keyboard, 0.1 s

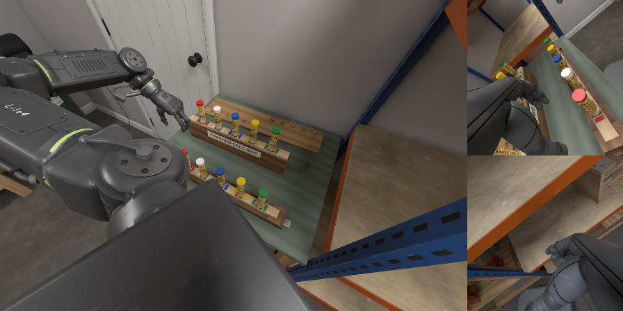R 367 490 -212, -63 48 61, 74 61 28, 81, tips 13 -10 103, 18 89 104, 3 90 105, -11 90 102, -24 88 86. L -195 410 438, 1 100 0, -93 1 36, 59, tips 13 -4 104, 20 -75 105, 5 -75 105, -8 -34 56, -18 -33 50. Base. Head 53 53. Camera 595, 0 80 61, 100 0 0

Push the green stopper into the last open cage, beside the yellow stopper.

esc
